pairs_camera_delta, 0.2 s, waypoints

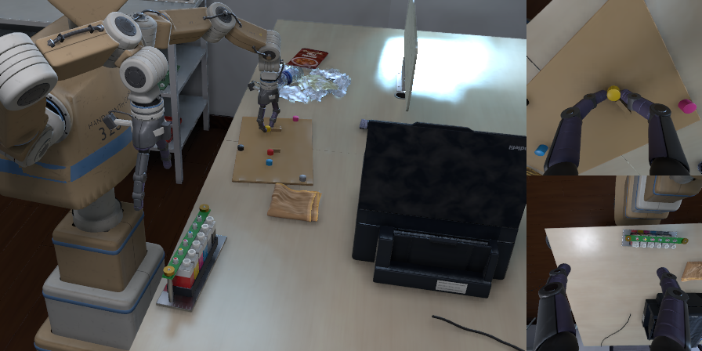R -214 12 1271, -2 84 55, 24 -53 82, 126, tips 0 -74 146, 0 74 147. L 16 -168 2217, -2 84 55, 62 -42 66, 17, tips 0 16 147, 0 -17 148. Base. Camera 1094, 2 -84 -55

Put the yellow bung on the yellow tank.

R: position x=+0 y=+0 z=+0 rotation rx=+0.1 ry=+0.0 rz=+0.0 thumb thumb_x=+0 thumb_y=+0 thumb_z=+0 index index_x=+0 index_y=+0 index_z=+0 | L: position x=+0 y=+0 z=+1 rotation rx=-0.3 ry=+0.7 rz=+0.6 grip=-15 thumb thumb_x=+0 thumb_y=-1 thumb_z=-2 index index_x=+0 index_y=+6 index_z=-3 | base forward=+0 left=+0 turn_left=+0.0
